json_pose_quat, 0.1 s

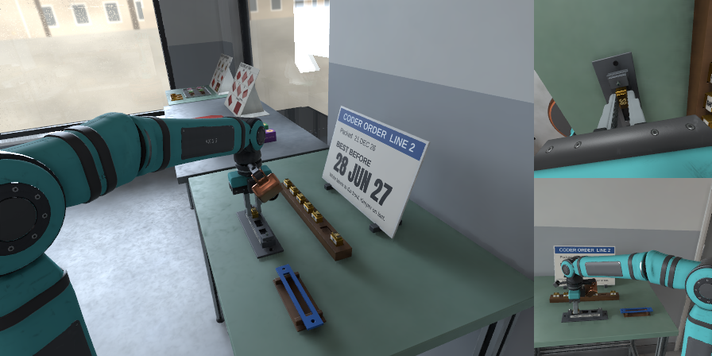R 402 449 42, 0 -1 -100, 99 12 0, 17. Camera 316 -306 524, 15 88 -45, 98 -21 -7
{"arm": {"position": [0.402, 0.449, 0.042], "rotation": [0.003, 0.665, 0.747, -0.002], "gripper": 0.017}}

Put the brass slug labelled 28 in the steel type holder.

{"arm": {"position": [0.402, 0.449, 0.039], "gripper": 0.000}}
